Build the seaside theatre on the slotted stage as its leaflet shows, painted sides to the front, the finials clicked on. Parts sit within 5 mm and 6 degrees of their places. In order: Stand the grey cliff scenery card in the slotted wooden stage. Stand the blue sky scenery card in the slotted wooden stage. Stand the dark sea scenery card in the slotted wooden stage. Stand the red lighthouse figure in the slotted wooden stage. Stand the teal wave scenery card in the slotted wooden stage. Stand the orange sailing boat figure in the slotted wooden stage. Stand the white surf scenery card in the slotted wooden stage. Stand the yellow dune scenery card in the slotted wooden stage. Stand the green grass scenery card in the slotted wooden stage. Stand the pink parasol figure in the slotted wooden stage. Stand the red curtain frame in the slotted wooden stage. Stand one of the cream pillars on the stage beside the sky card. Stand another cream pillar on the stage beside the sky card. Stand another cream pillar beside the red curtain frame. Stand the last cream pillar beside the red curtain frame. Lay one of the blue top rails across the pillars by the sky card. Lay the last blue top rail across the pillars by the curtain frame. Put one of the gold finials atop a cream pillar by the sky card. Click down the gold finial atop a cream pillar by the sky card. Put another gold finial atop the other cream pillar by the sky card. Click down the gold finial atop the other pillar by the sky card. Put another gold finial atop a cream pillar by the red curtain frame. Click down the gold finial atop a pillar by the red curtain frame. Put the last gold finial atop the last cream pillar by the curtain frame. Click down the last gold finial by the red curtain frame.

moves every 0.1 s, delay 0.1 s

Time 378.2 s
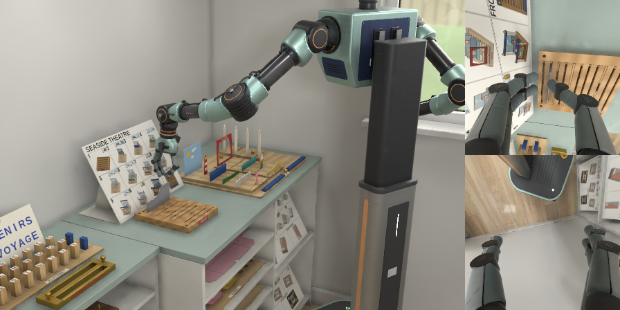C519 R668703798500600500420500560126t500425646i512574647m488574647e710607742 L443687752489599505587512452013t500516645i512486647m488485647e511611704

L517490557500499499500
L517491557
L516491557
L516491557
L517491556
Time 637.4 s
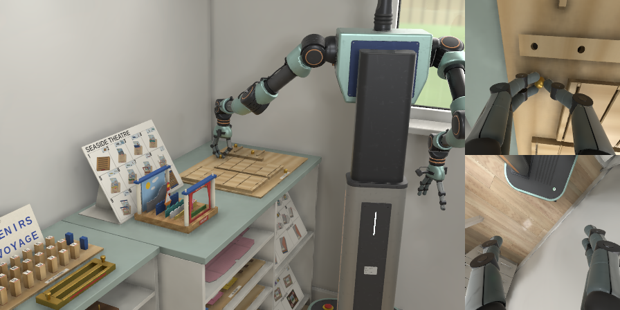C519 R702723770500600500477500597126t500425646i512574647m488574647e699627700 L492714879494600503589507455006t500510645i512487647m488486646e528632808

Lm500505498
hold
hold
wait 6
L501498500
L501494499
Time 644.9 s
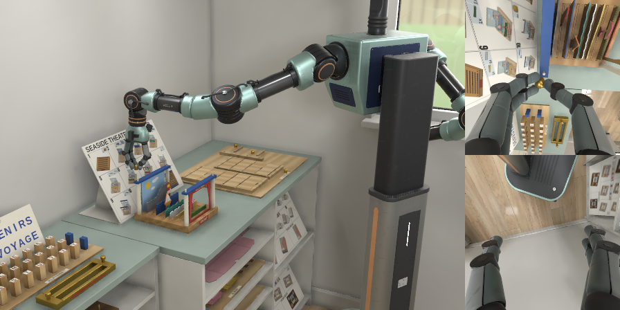C519 R674723780500600500421500562126t500425646i512574647m488574647e715627724 L422668715495600503588506452006t500510645i512488647m488487646e501608690

L504501499
L503502499
L502503499
L502505500
L502505500
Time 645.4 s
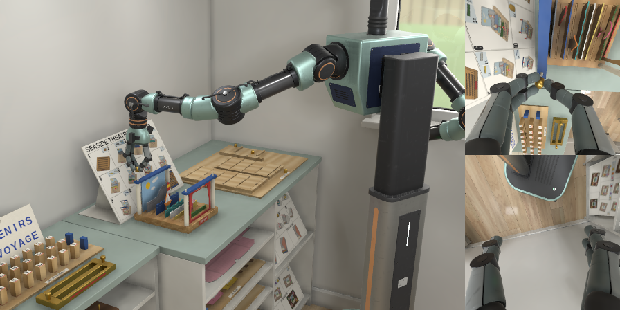C519 R674723780500600500421500562126t500425646i512574647m488574647e715627724 L423671715495600503588506452006t500510645i512488647m488487646e501608689

L501504500
L501504500
L501504500
L502505500
L502505500
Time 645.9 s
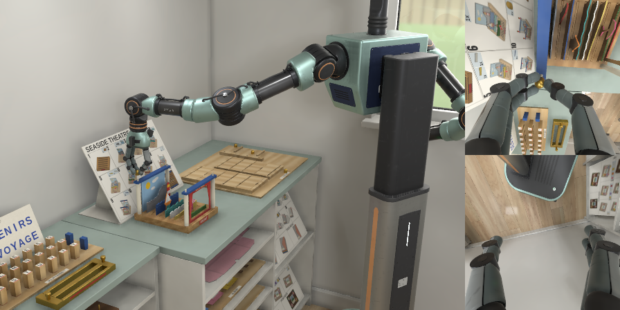C519 R674723780500600500421500562126t500425646i512574647m488574647e715627724 L423674715495600503588505452006t500510645i512488647m488487646e502610690

L501505500
L501504500
L501504501
L501504500
L501504500
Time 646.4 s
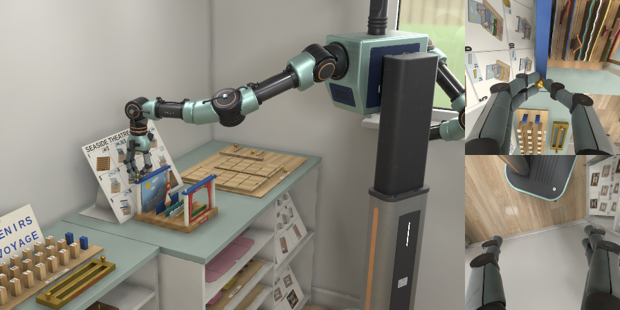C519 R674723780500600500421500562126t500425646i512574647m488574647e715627724 L423677715495600503588505452006t500510645i512488647m488487646e502611692

L502504500
L502504500
L501502500
hold
Li500507497m500507497
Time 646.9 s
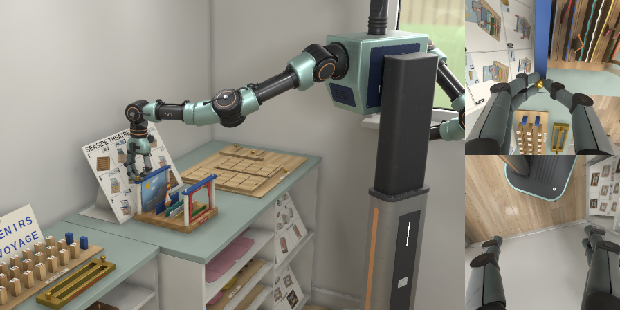C519 R674723780500600500421500562126t500425646i512574647m488574647e715627724 L423678715495600503588506452006t500510645i512488646m488487646e502612692

hold
L501500500500500499500t500495498i500505498m500505498
Lt500498500i500501500m500501500
L501498501t500501500i500499501m500499501
L501496500t500502499i500497500m500497500
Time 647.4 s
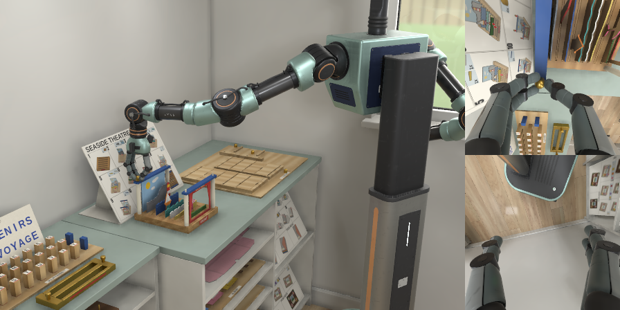C519 R674723780500600500421500562126t500425646i512574647m488574647e715627724 L423678715496600503588505452007t500511646i512488647m488487646e502611693

L501494500t500503499i500497500m500497500
L500491500
L500491500t500501500i500498500m500498500
L501493500t500502500i500499500m500501500
Li500501500
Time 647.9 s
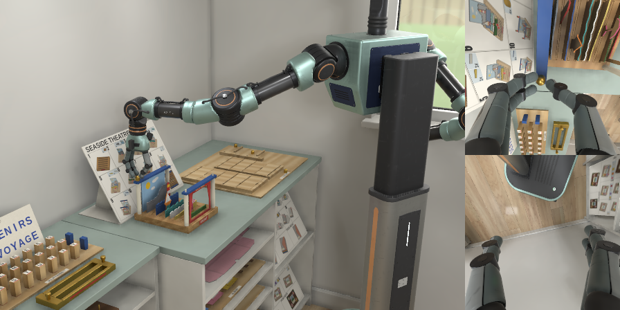C519 R674723780500600500421500562126t500425646i512574647m488574647e715627724 L422675715496600503588505452013t500514645i512484647m488484646e501610693

Li500501500
hold
Lt500496500i500505500m500504500
L501499500
Lt500496500m500504500
Lt500497499i500503499m500502499
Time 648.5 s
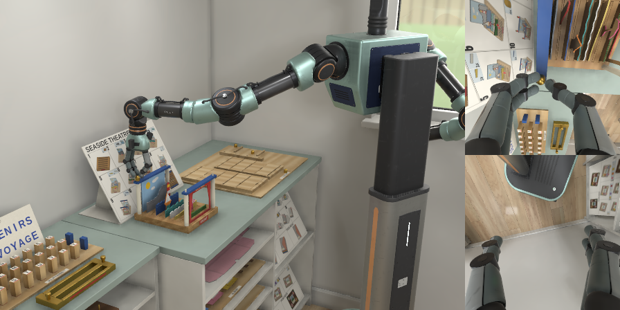C519 R674723780500600500421500562126t500425646i512574647m488574647e715627724 L422675715496600503588505452006t500512645i512489647m488488646e501610693

Lt500488495i500510496m500509497
Lt500497499i500503499m500502499
Lt500492496i500507497m500507497
L501501500t500506503i500496502m500497502
L501503500
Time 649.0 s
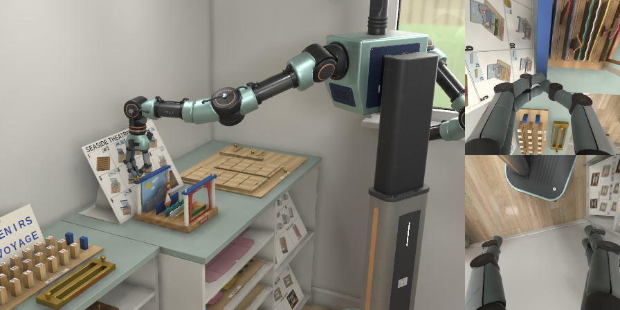C519 R674723780500600500421500562126t500425646i512574647m488574647e715627724 L422676715496600503588505452000t500505642i512495644m488494644e501610693

L502504500
L502506500i500495502m500497502
Lm500496502
Li500494503m500496503
Li500493503m500495503
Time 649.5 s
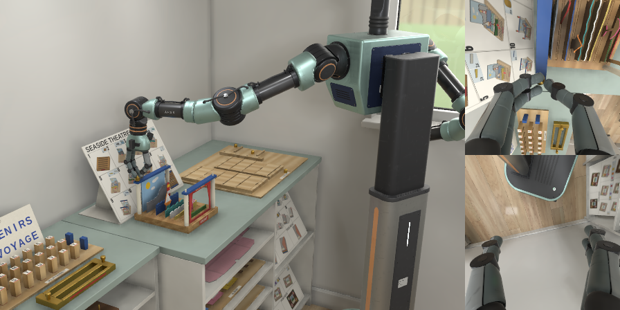C519 R674723780500600500421500562126t500425646i512574647m488574647e715627724 L422676715495600503588506452000t500511645i512494645m488493645e501611693

hold
Li500492504m500495503
Lt500495500i500500502m500502501
Li500502501m500504500
L501507499t500495500i500503501m500504500
